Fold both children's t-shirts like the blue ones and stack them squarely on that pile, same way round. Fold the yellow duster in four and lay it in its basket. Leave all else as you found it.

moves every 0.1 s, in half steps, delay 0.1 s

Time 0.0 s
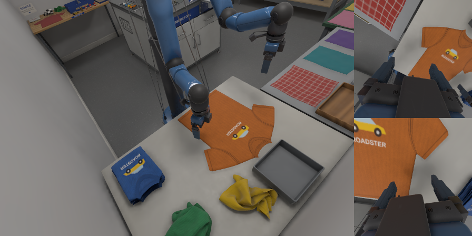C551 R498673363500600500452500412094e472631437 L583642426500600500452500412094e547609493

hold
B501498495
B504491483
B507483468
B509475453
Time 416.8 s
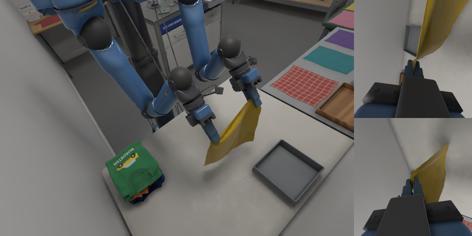C551 R509630322540577450467563570009e442645380 L550630354540577450452564560006e509645433

R525518470500500504500 L523516469501500503500
R526524471502500505500 L524522467
R521528477 L517528475501502503500
R511530488501500503500 L508530489501502503500
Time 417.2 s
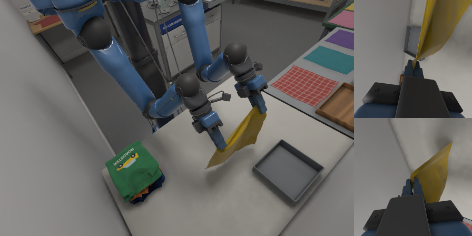C551 R514634316539578451466562571009e444644377 L555633348539578451452563561006e511644430

R496530507 L494532508
R481532524 L481534524500500500500
R473534531 L475534530
R473534531497500501500 L473534531
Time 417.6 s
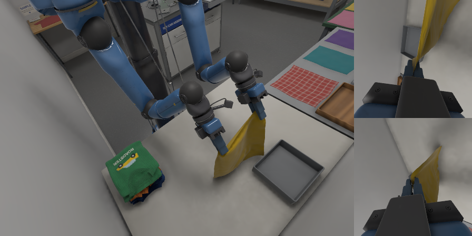C551 R514641317538579451466561572009e441646380 L554641349538579451452562562006e510646435

R475534530 L473534531498500499500
R475532530498500499500 L475532530
R475532530 L475532530498500499500
R475532530498500499500 L475532530
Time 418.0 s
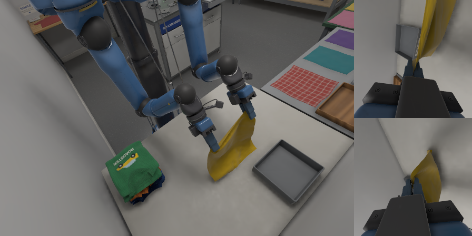C551 R508648324538578450466562571009e431649388 L548649356538578451452563561006e505649446

R475532530496500498500 L474532532498500499500
R474532529 L474532532497500496500
R474532529498500499500 L475532530
R475532530499500497500 L476532528
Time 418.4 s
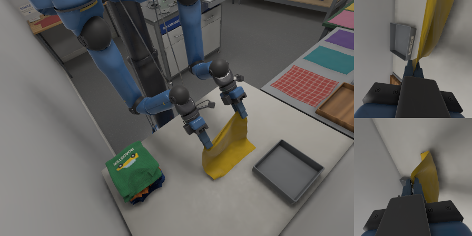C551 R502656331539577449466563570009e420652395 L543656363540577449453564560006e500652458

R476534528 L476534528498500499500
R476536528498500499500 L476534528
R476534528 L478534529
R476534528498500499500 L476534528498500499500
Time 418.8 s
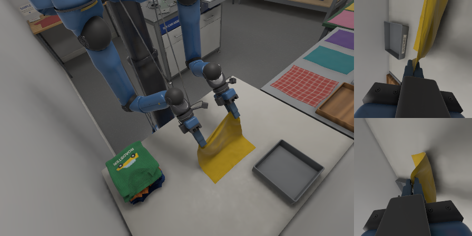C551 R497663337540576448467564569009e409652401 L538663369541576449453565560006e497652470

R476534528 L476534528
R476536528498500499500 L478534529498500499500
R476536528 L476536528
R476534528498500499500 L475536530498500499500
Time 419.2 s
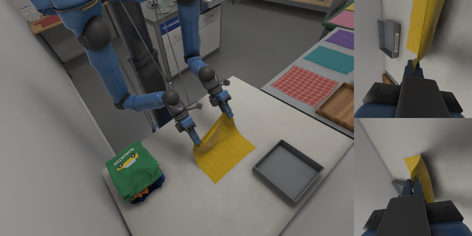C551 R492671344540575447468566568009e398651405 L533671376541575448454566559006e495651481

R476534528 L475534530
R476536528 L476534528
R477536526 L477536526498502499500
R477536526498500499500 L479536527
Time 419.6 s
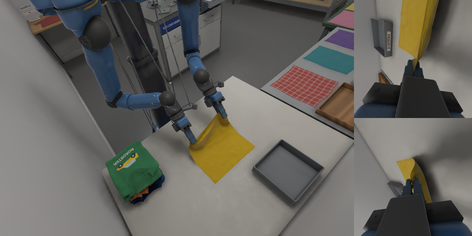C551 R487679350541574447468566568009e388648407 L527679382542574447454567558006e495648492

R476536528 L478534529
R475534530 L475532530
R474530529 L474530532
R473528531 L474528532498500499500
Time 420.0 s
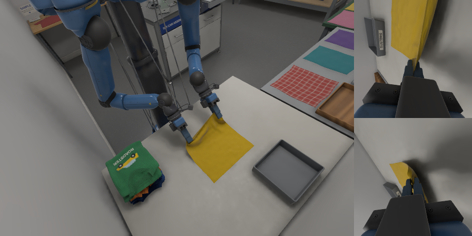C551 R482687357541573446468567567009e380645406 L522687389542573446455568558006e497645500

R474524532 L474524532
R476518528 L476520528500500500500
R479514523500500500500 L479514523
R485510517 L484510519
